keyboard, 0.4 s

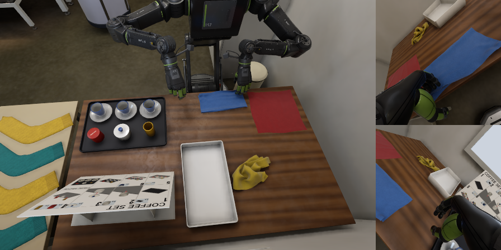R -34 671 508, 0 100 0, 35 0 -94, 24, tips 15 27 124, 24 66 126, 6 67 125, -10 40 66, -22 39 60. L 285 779 633, -1 99 14, -9 -14 99, 55, tips 15 -12 124, 21 -82 125, 4 -82 125, -13 -82 122, -28 -85 109. Base. Camera 802, 1 90 44, 100 -1 0

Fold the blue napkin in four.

L> d15 w5
